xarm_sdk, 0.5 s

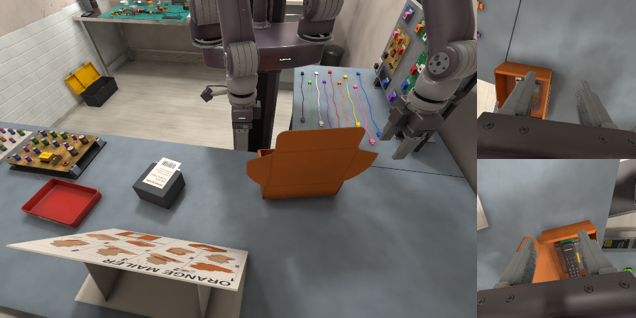R 450 -95 224, 1 1 -100, -100 6 -1, 60. L 518 295 240, -1 0 -100, 100 2 -1, 58. Base. Camera 913 -120 659, -66 2 -75, 4 100 -2
right.set_servo_cartesian([450.0, -95.1, 224.1, -179.2, 0.4, -93.3])
right.set_gripper_position(545)
left.set_servo_cartesian([518.3, 294.7, 239.9, -179.6, 0.1, 91.1])
left.set_gripper_position(525)
base.move(0.0, 0.0, 0.0)

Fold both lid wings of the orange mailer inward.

right.set_servo_cartesian([522.5, -103.4, 241.9, -179.6, 0.0, -88.9])
left.set_servo_cartesian([519.5, 295.2, 239.2, -179.5, 0.0, 91.1])
base.move(0.1, 0.0, 0.0)
